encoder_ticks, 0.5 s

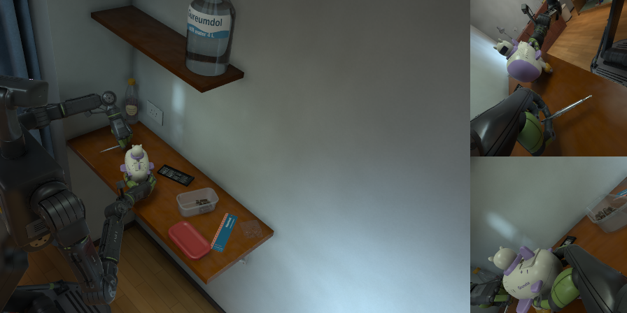R joints 5 21 -42 116 -31 -30 135, 460 18 80, 46 88 -11, 89 -46 -3, 73, tips 16 3 125, 21 92 126, 4 90 125, -12 85 121, -28 104 102. L joints 56 41 -47 69 96 -86 -87, 532 249 39, 14 -3 -99, 19 98 -1, 0, tips 17 -36 105, 19 -53 108, 6 -45 61, -10 -42 55, -22 -42 50. Torso joints 400. Base. Camera -286 -1063 1271, 61 49 -62, 71 -69 14
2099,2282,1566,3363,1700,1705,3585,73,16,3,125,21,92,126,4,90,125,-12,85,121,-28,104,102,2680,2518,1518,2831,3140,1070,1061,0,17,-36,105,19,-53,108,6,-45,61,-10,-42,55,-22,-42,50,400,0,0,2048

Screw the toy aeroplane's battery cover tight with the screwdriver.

2099,2281,1567,3362,1700,1707,3587,58,21,57,112,20,55,121,5,70,123,-12,85,121,-28,105,101,2694,2523,1523,2845,3145,1053,1081,0,20,-48,99,23,-36,96,6,-45,62,-10,-44,55,-22,-42,49,400,0,0,2048
